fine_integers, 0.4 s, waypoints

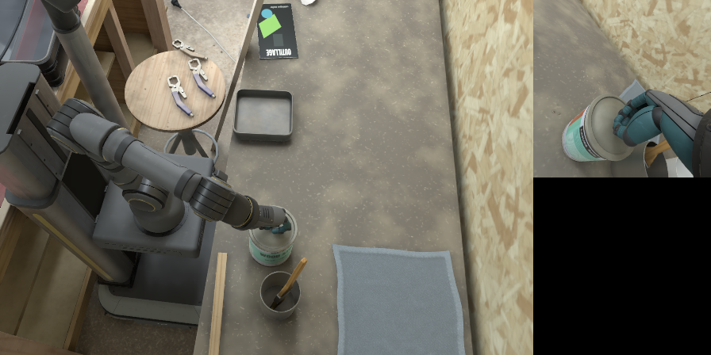R 360 -102 133, 0 0 -100, 98 17 0, 0, tips 14 36 99, 17 44 100, 4 50 101. Camera 365 -435 1015, -2 46 -89, 99 11 3
36047,-10192,13305,20194,24063,12,0,1385,3562,9911,1705,4413,10033,361,5013,10098

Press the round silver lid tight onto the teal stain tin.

36135,-10026,13986,20196,24115,-13,3820,1300,1245,10473,1813,6588,10505,371,6500,10554
